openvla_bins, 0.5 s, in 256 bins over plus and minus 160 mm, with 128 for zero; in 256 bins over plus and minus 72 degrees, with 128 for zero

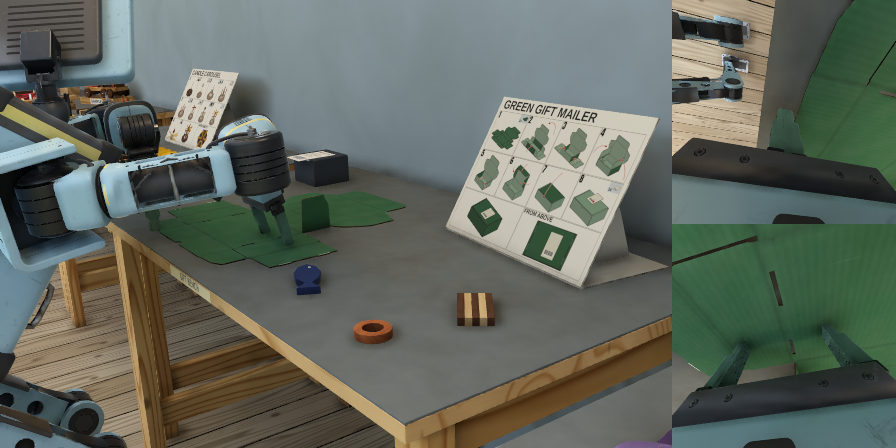R -128 19 1616, 30 87 40, -52 -21 83, 100. L -398 2 1674, 15 97 17, 85 -22 49, 0. Base. Camera 473, -6 -96 -28

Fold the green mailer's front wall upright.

128 128 128 128 128 128 232 130 135 131 125 127 132 1 128 128 128
